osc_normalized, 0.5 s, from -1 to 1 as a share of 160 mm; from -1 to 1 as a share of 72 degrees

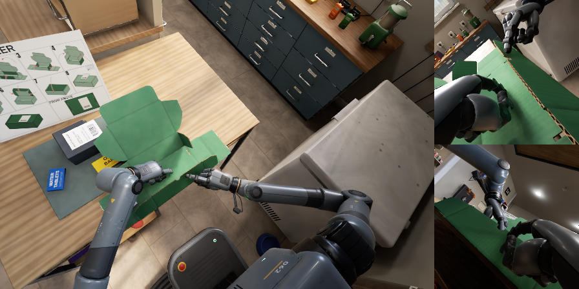R 437 -108 813, 57 44 -69, 55 42 72, 0, tips 35 78 94, 30 113 119, 6 40 65, -13 37 59. L 534 30 806, 0 -8 -100, -5 100 -8, 0, tips 35 -77 94, 30 -110 120, 6 -40 64, -13 -38 59. Base. Camera 310 90 1645, 23 -38 -89, -57 -80 20

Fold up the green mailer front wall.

[-0.067, -0.015, -0.009, 0.048, -0.074, 0.029, 1.00, 0.000, 0.000, 0.000, -0.001, -0.002, 0.006, 0.000, 0.000, 0.000, 0.000, 0.000, 0.000, -0.001, -0.002, 0.000, 0.000, 0.000, 0.000, 1.00, 0.000, 0.000, 0.000, 0.000, 0.006, 0.002, 0.000, 0.000, 0.000, 0.000, 0.000, 0.000, 0.000, 0.000, 0.000]
